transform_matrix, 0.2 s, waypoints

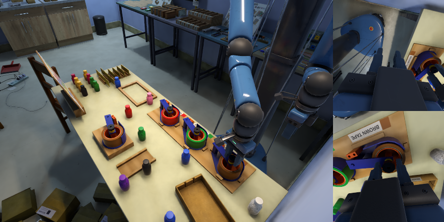R 489 182 83, 0 0 -100, 16 99 0, 38. L 274 265 151, 0 0 -100, 100 0 0, 29. Base. Camera 952 359 694, -47 -59 -66, -79 62 0
right matrix: -0.987 0.159 0.001 0.489 0.159 0.987 0.001 0.182 -0.001 0.001 -1.000 0.083; gripper: 0.038
left matrix: -0.001 1.000 0.001 0.274 1.000 0.001 0.000 0.265 0.000 0.001 -1.000 0.151; gripper: 0.029
base: 0.000 0.000 0.000

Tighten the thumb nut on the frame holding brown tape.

right matrix: -0.996 -0.094 0.000 0.489 -0.094 0.996 0.001 0.182 0.000 0.001 -1.000 0.083
